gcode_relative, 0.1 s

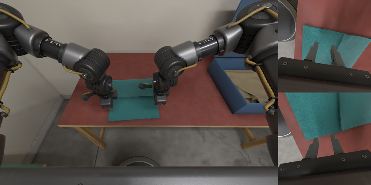R 458 -93 83, 20 2 -98, 98 7 21, 35. L 440 147 84, 20 1 -98, 98 7 20, 36. Base. Head 0 52. Camera 125 0 577, 62 0 -79, 0 -100 0

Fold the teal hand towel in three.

T1 G91 G1 X-10.0 Y-0.9 Z-6.3 A-0.2 B1.7 C0.0 S34.9
T2 G91 G1 X-10.4 Y-1.4 Z-6.2 A0.1 B1.7 C0.1 S35.8
